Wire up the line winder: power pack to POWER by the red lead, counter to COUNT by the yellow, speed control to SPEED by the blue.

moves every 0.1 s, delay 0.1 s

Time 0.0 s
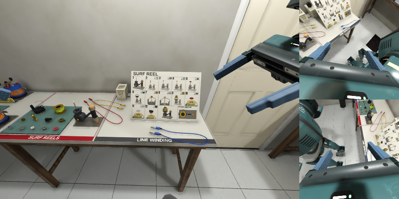C534 R543532306423564502494490599110e623547265 L438531286561568540555500416110e370542218

hold
R500497500 L500497500
R500491500e500491500 L500491500e500491500
R500483500e500483500 L500483500e500483500
R500477500e499478501 L500477500e499478502
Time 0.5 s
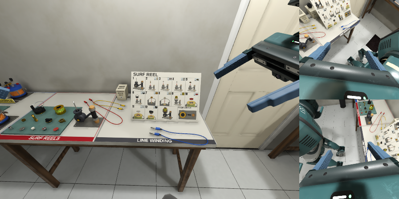C534 R543531306423564502494490599110e623546265 L438531286561568540555500416110e369541218

R500475500e499477502 L500475500e499477504
R500477500e500478501 L500477500e499478502
R500481500e500481500 L500480500e500480500
R500483500e500482499 L500482500e500482499
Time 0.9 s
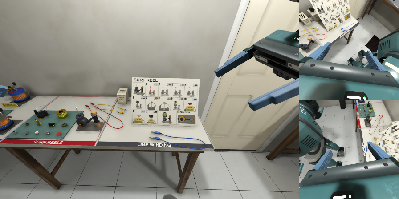C534 R543530306423564501494490599110e623546266 L438529286561568540555500416110e369541219

R500484500e501482498 L500484500e501482496
R500488500e502485497 L500489500e501484493
hold
hold
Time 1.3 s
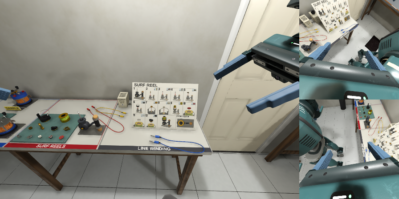C534 R543532306423564502494490599110e623547265 L438532286561568540555500416110e370542218

hold
hold
hold
B502500500
B508501502
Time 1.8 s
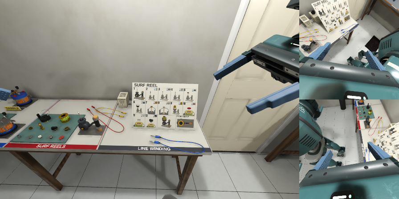C534 R543532306423564502494490599110e623547265 L438531286561568540555500416110e370542218

B519503505
B531505507
B541507509
B550508512
